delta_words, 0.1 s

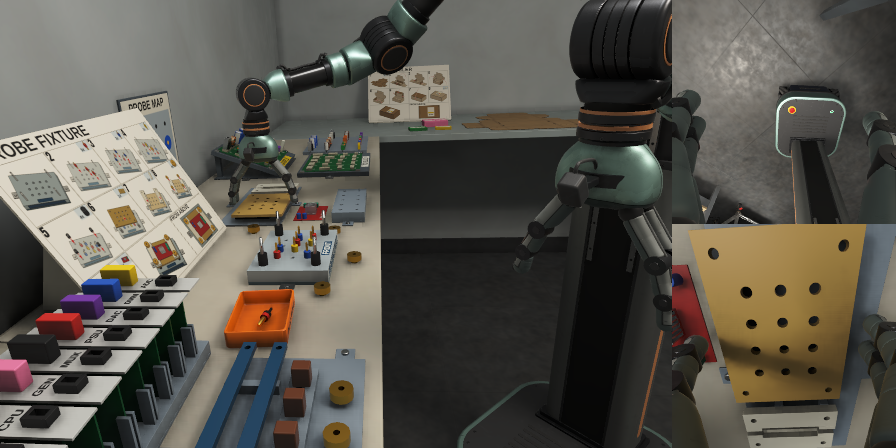R -186 308 1041, 0 100 0, -100 0 8, 126, tips 0 -72 145, 12 71 147, -12 71 146. L 249 234 424, 0 100 0, -61 0 79, 126, tips 0 75 145, 12 -74 147, -12 -74 147. Base. Camera 348, -2 35 94, 100 5 0

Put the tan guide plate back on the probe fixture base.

R down 11 tipaway 0t500500500i500500501m500500500 L right 0 tipaway 0 B500500500
